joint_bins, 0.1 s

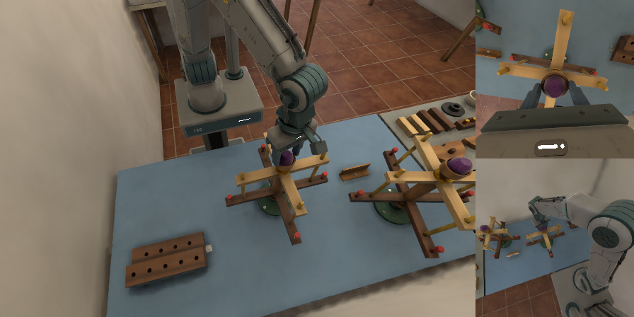R joints 0 18 26 107 -9 56 15, 488 169 311, 2 0 -100, 26 -97 0, 56. Torso joints 551. Base. Camera 767 -11 799, -53 9 -84, 24 97 -5

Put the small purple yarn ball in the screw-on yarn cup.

129 125 128 126 130 133 126 129 128 128 128 128
